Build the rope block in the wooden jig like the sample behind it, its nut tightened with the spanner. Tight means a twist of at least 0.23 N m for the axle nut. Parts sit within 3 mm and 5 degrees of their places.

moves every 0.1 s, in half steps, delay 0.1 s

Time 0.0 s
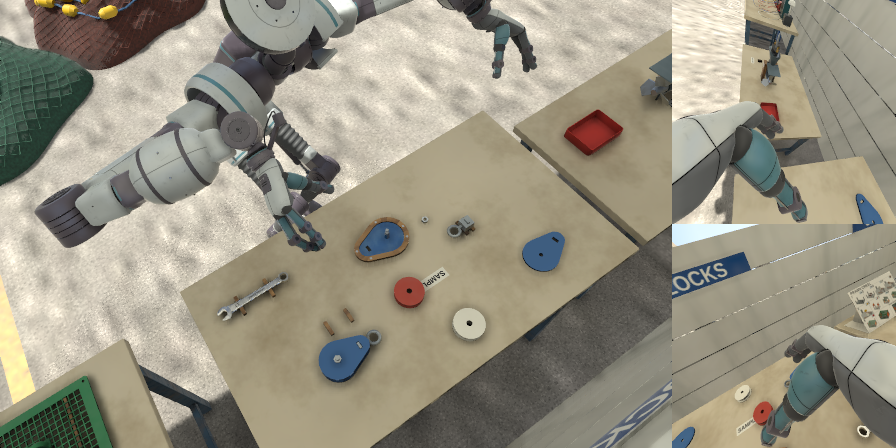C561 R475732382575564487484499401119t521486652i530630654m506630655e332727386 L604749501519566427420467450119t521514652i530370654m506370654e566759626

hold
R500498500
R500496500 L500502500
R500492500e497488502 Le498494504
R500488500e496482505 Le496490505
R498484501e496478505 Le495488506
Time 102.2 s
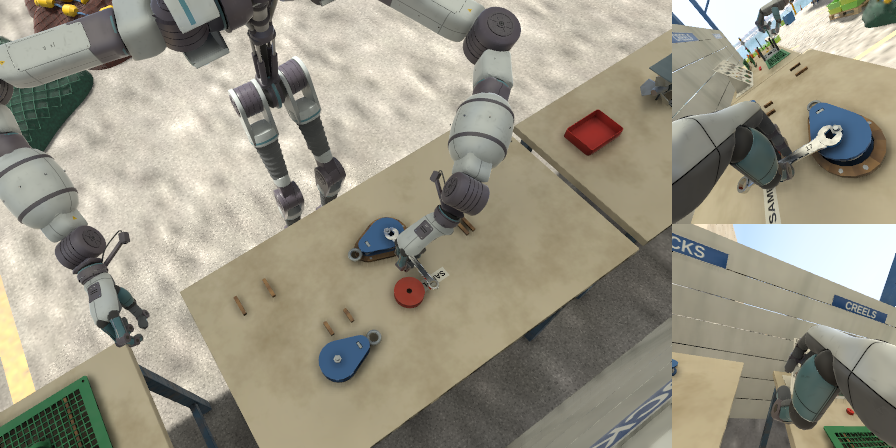C561 R368765326548577457515444418015t525534633i526583635m509554593e281684452 L528797385496600496584506554012t521462653i529430655m505429654e584723503

L515486488
L507472493500498500500
L495460497500496500500
L467462495501486498500e508470496
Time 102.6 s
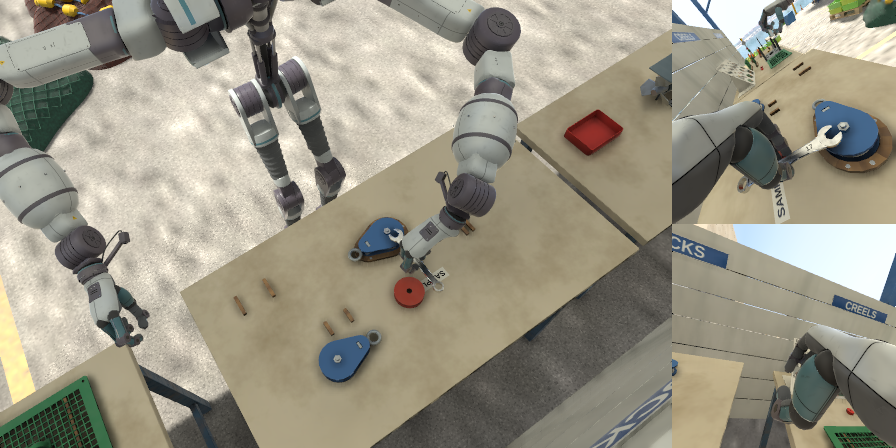C561 R368765326548577457515444418015t525534633i526583635m509554593e281684452 L530794382496600496583506555012t521462653i529430655m505429654e584722502

L437474489501474498500e505468489
L412486486501464498500
L399496485501458498500e488500475
L391500482501456498500e469548474
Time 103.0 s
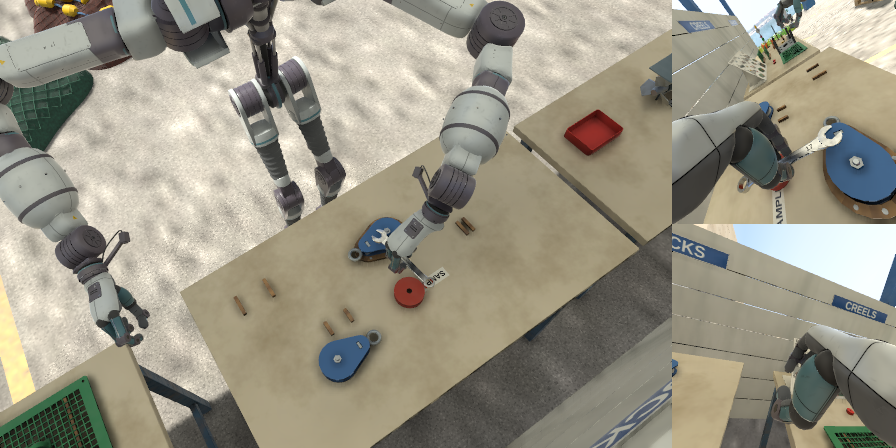C561 R368765326548577457515444418015t525534633i526583635m509554593e281684452 L519788380497600497572504569012t521462653i529430655m505428654e585716499

L389502482500454500500e450592473
L387498481498450499500e440592464
L378500480499446497500e429574444
L369498476499444497500e412560426
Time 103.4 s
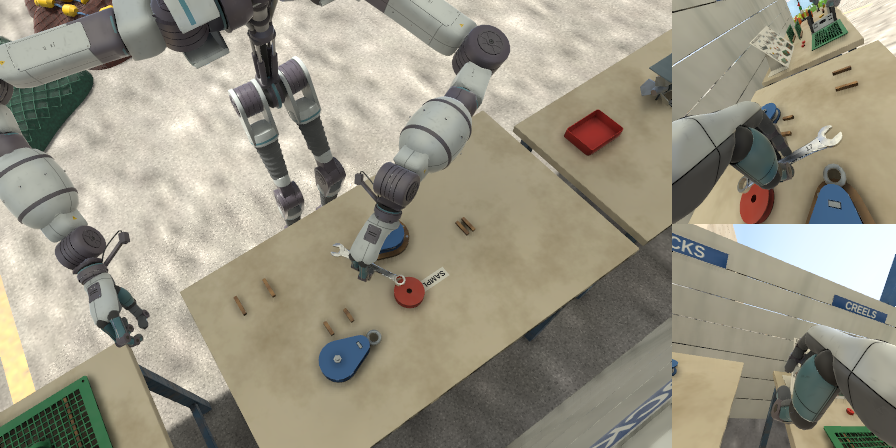C561 R368765326548577457515445418015t525534633i526583635m509554593e281684452 L495788377499600497545503589012t521462653i529430655m505428654e575731492

L363500477499444497500e396552417
L363500477499444497500e387532406
L365500478501444496500e375524403
L367500479501444496500e357524408
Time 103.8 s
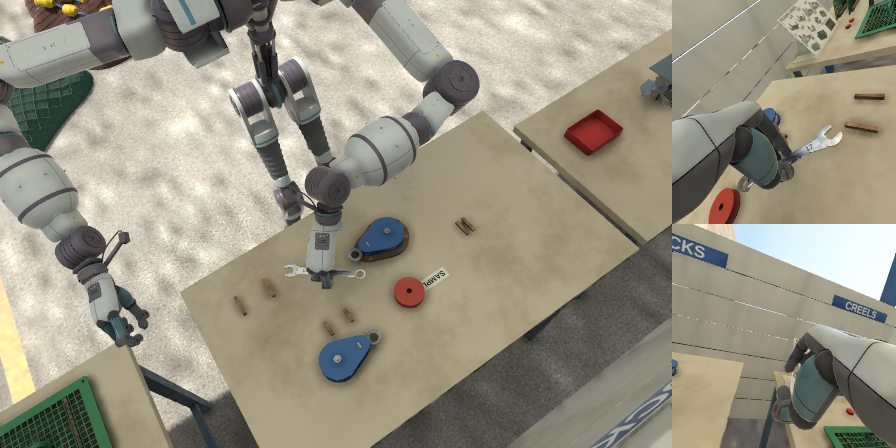C561 R368765326548577457515444418015t525534633i526583635m509554593e281684452 L467788372500600498505502600012t521462653i529430655m505428654e555741475

L364500480501444496500e350504408
L368502480501446496500e349484412
L384514482501452496500e355494435
L405530486499464497500e373510462
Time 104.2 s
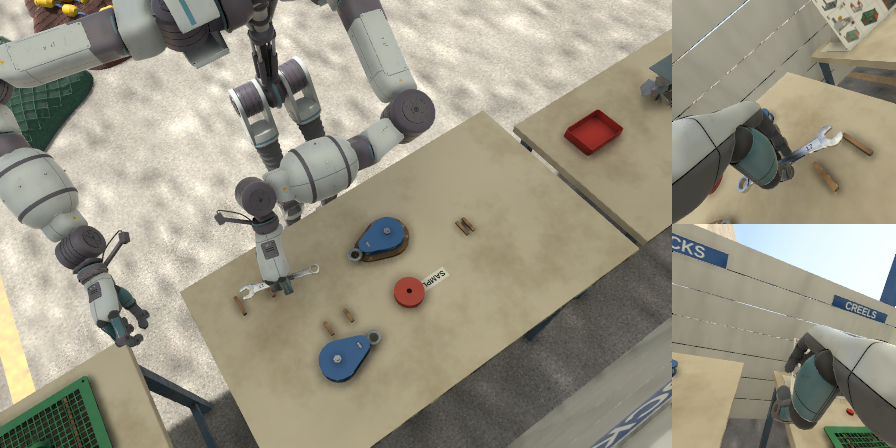C561 R368765326547577457515444418015t525534633i526583635m509554593e281684452 L439788367502600500464501593012t521462653i529430655m505428654e524742455

L434548491501478498500e406520485
L458558494501488498500e436522498
L478550497498494499500e462520503
L487536498t502475492e481514504
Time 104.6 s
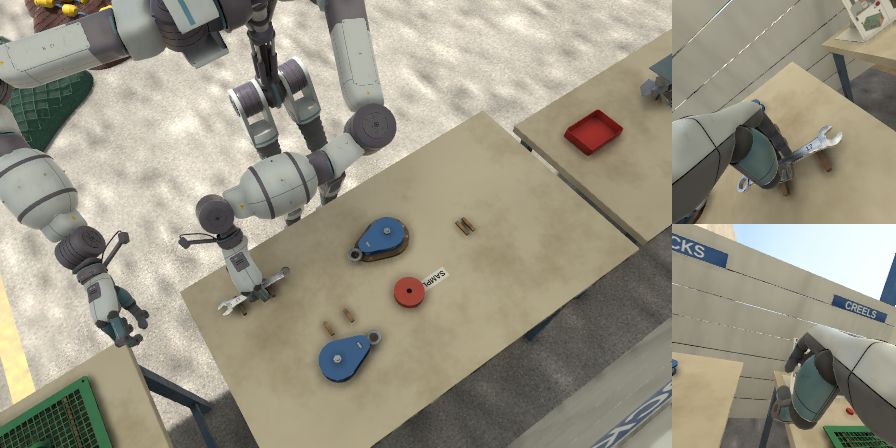C561 R367765326548577457515445418015t525534633i526583635m509554593e281684452 L423798364504600502447500585012t521462653i529430655m505428654e502745451

L494526501500498500500e492510504
L499518502e497508505
L500510500e501504503
hold
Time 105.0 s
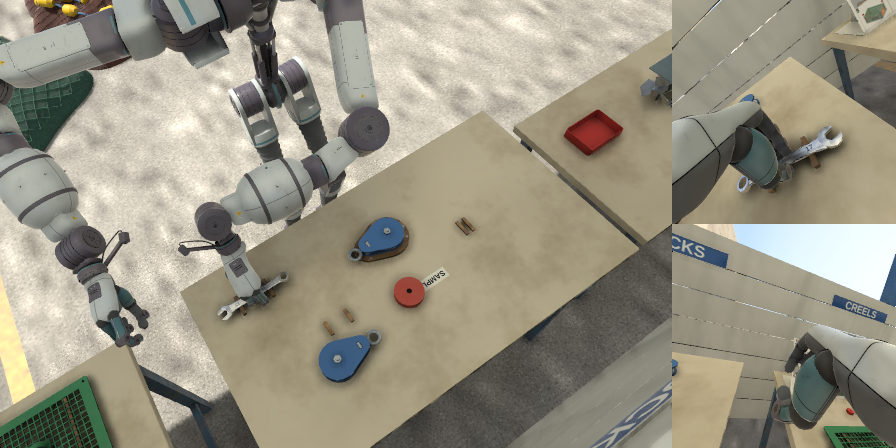C561 R368765326548577457515444418015t525534633i526583635m509554593e281684452 L421804364504600501445501584012t520462653i529430655m505428655e499748451

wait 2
Lt502483495i500512495m501504498
L500498500t500496499i500503499m500501500
Lt500501500i500499500m500499500
hold
Lt500501500i500499500m500499500
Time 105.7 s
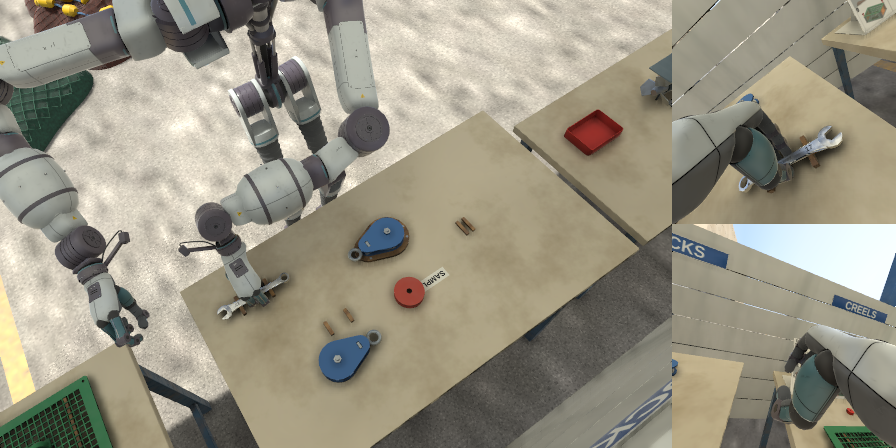C561 R368765326548577457515444418015t525534633i526583635m509554593e281684452 L421804364504600501445501584015t520463654i529429655m505427655e499748451

L500496500i500499500m500499500
L500478500t500503500i500496500m500496500
L502460501t501506499i500491499m500492499
L507446504t501508499i500488499m500490499
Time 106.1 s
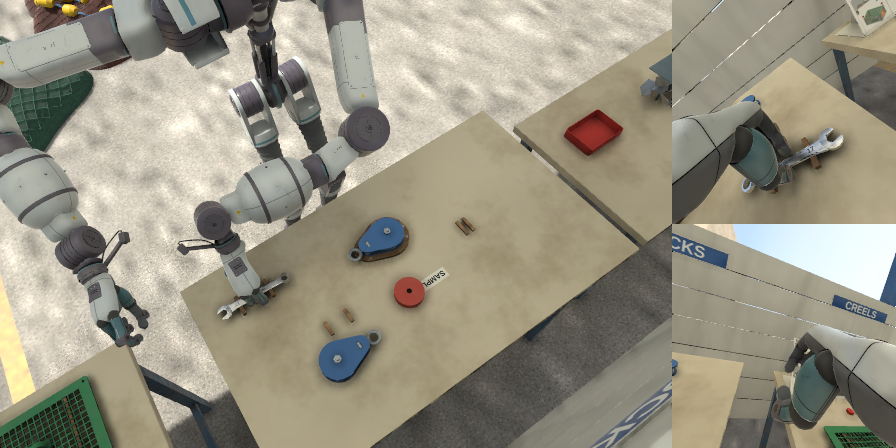C561 R368765326548577457515444418015t525534633i526583635m509554593e281684452 L421801364504600501445501584020t520465654i529426655m505424655e500747451

L517442511498500499500t501506500i501490500m500492500e530472491
L540438523496500499500t501502500e561450488
L563438536496498499500t500499500e584452497
L584436547496498499500t500498500e601456508
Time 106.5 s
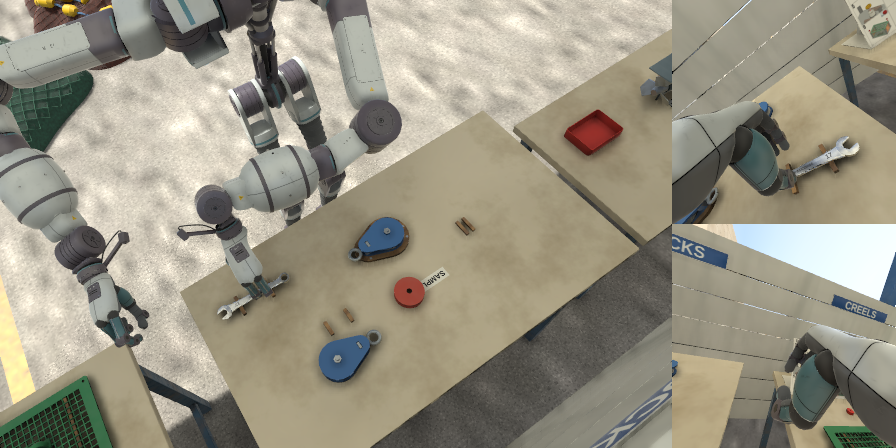C561 R367765326548576457515444418015t525534633i526583635m509554593e281684452 L428788367504600498445504584037t521472653i530415655m505415655e507741449

L595440555494498498500e612448516
L607448560491496496500e617456531
L610466565489494498500e614480549
L613484569487494498500e614498563
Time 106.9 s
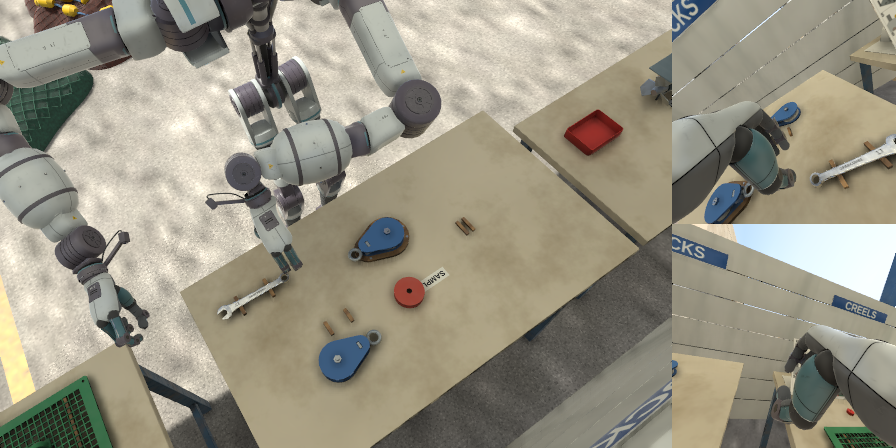C561 R368765326548577457515444418015t525534633i526583635m509554593e281684452 L449776379506599491443511582035t521470653i530414655m505415655e531731453

L615490569485494497500e612498574
L617492570485494497500e608496583
L617490570485494497500e603492590
L617494570485494497500e601490597
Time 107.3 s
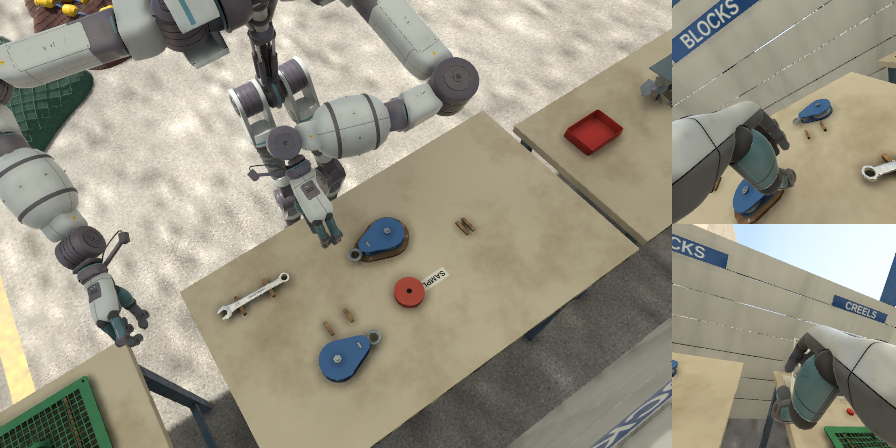C561 R368765326548577457515444418015t525534633i526583635m509554593e281684452 L473773394507597479440521577035t521470653i530414655m505415655e555730469

L615494569483494496500e595488606
L615492569483494496500e589486614
L615492569484492499500e582496628
L615496569484494499500e574498640
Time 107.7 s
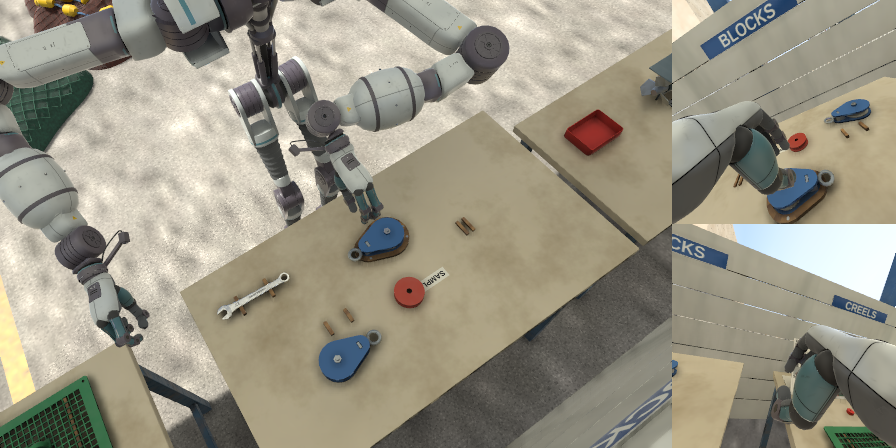C561 R368765326548577457515444418015t525534633i526583635m509554593e281684452 L498771408510594467438532571035t521470653i530414655m505415655e577728492

L615494569482494498500e567486647
L614492568482494498500e559472651
L614492568482494498500e548466656
L614494568483494496500e538462661
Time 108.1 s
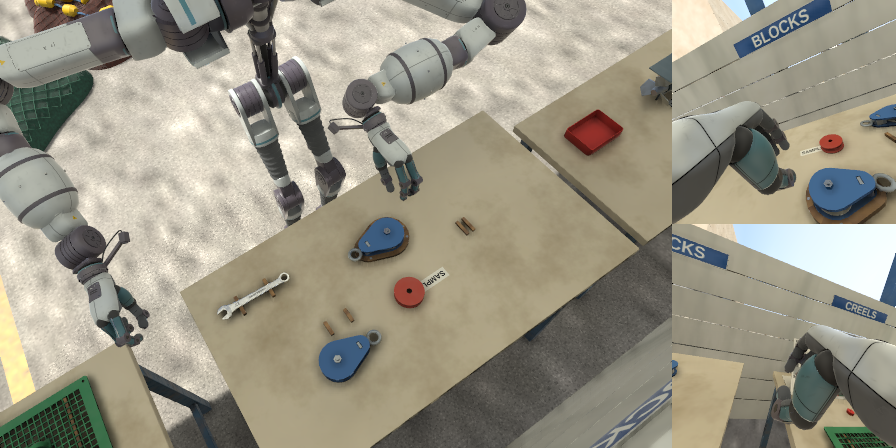C561 R368765326548576457515444418015t525534633i526583635m509554593e281684452 L523769423513588455435542564035t521470653i530414655m505415655e592724524

L615492569482494498500e525458662
L614490568482494498500e515454660
L608496566484494499500e502454649
L594492557486494500500e494456626
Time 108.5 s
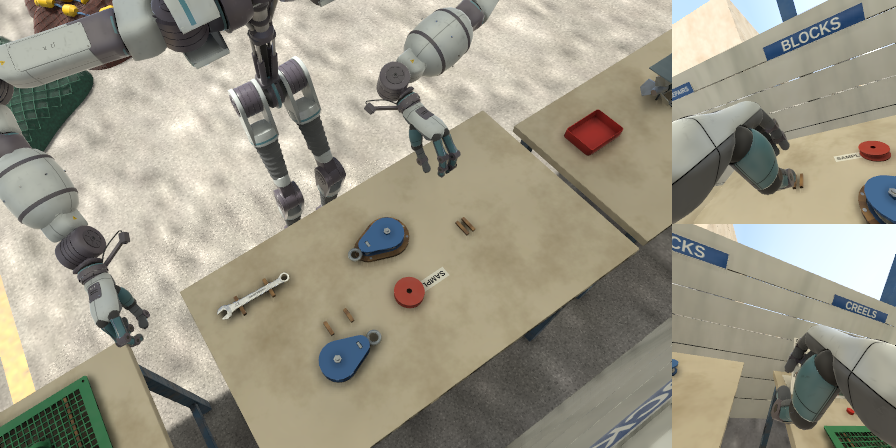C561 R368765326548577457515445418015t525534633i526583635m509554593e281684452 L548767437517582445434551555035t521470653i530414655m505415655e598715559

L578494546488496499500e487464598
L555498533491496499500e490476568
L535498519494498498500e492484540
L518502510
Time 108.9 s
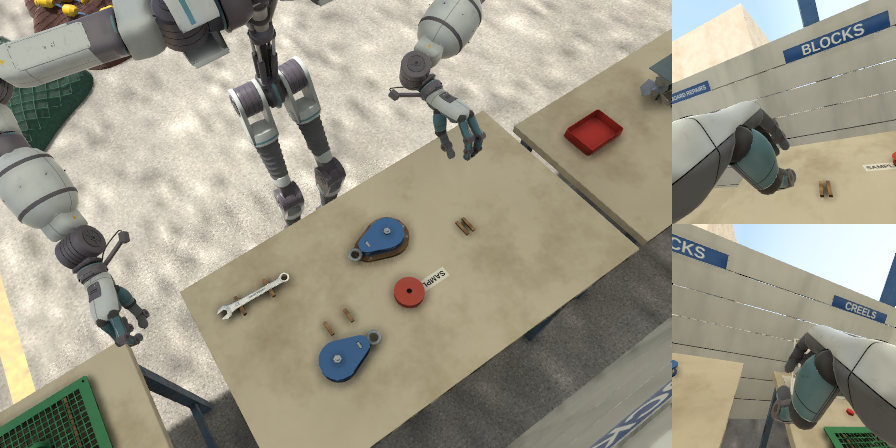C561 R368765326548577457515444418015t525534633i526583635m509554593e281684452 L563765446519577439432555549035t521470653i530414655m505415655e596707582

hold
hold
hold
hold
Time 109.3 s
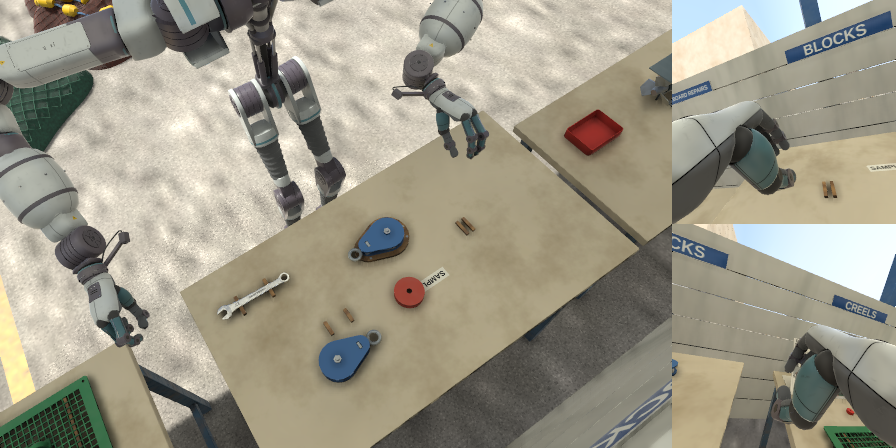C561 R368765326548577457515444418015t525534633i526583635m509554593e281684452 L564765447519577439432556548035t521470653i530414655m505415655e596706585

hold
hold
hold
hold
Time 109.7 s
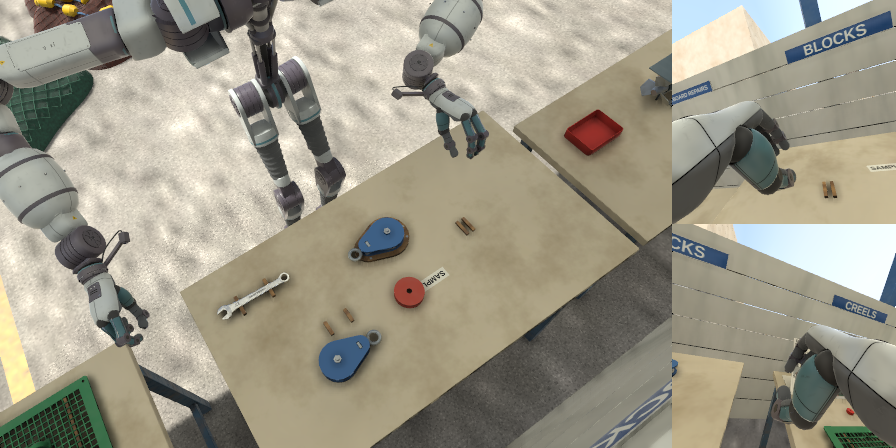C561 R368765326548577457515444418015t525534633i526583635m509554593e281684452 L564765447519577439432556548035t521470653i530414655m505415655e596706585

hold
hold
hold
hold
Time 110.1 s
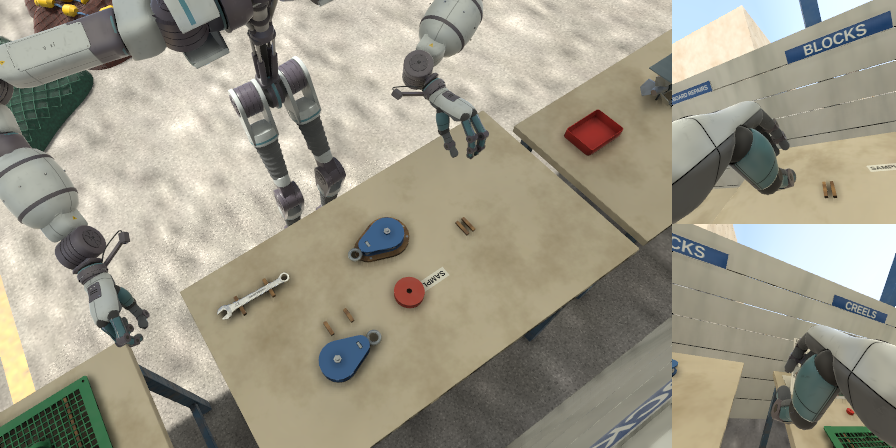C561 R368765326548577457515444418015t525534633i526583635m509554593e281684452 L564765447519577439432556548035t521470653i530414655m505415655e596706585

done
